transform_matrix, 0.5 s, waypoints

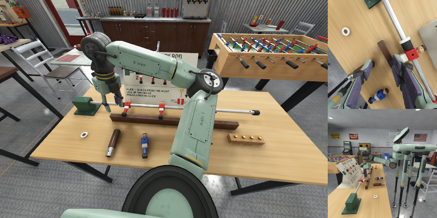R 564 276 132, -5 13 -99, 87 -48 -11, 46. Base. Camera 235 8 494, 67 7 -74, 10 -99 0
matrix: 0.485 0.873 -0.051 0.564 0.870 -0.476 0.130 0.276 0.090 -0.108 -0.990 0.132; gripper: 0.046
base: 0.000 0.000 0.000

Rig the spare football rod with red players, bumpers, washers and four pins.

matrix: -0.020 1.000 0.004 0.467 0.997 0.021 -0.071 0.431 -0.071 0.002 -0.997 0.079
